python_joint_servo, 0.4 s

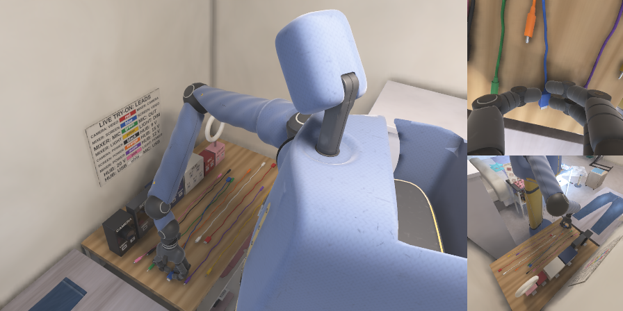R joints 76 38 -126 116 -51 -28 -17, 502 -193 12, 1 2 -100, -100 5 -1, 8, tips 0 -17 158, 15 10 161, -15 17 161. Torso joints 914. Base. Camera 96 514 1234, 19 -76 -61, -96 -28 4
arm.servo_j([1.329, 0.671, -2.194, 2.017, -0.889, -0.490, -0.293])
arm.gripper.move(0.008)
arm.move_thumb(0.000, -0.017, 0.158)
arm.move_index(0.015, 0.010, 0.161)
arm.move_middle(-0.015, 0.017, 0.161)
torso.move(0.914)
base.move(0.000, 0.000, 0.000)

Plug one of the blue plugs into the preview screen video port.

arm.servo_j([1.331, 0.672, -2.193, 2.019, -0.892, -0.489, -0.289])
arm.gripper.move(0.019)
arm.move_thumb(0.000, -0.024, 0.159)
arm.move_index(0.015, 0.022, 0.161)
arm.move_middle(-0.015, 0.023, 0.160)
